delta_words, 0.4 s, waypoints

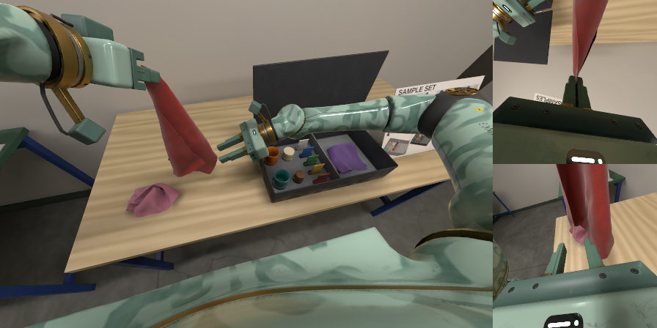R -67 367 295, -91 36 -20, -22 0 98, 35. L -176 155 304, 22 57 79, -97 0 26, 2. Base. Head -14 55. Camera 605, 0 82 57, 100 0 0

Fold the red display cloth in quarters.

R left 36 down 8 near 9 tipright 1 L right 0 tipaway 0 close 2 B500500500
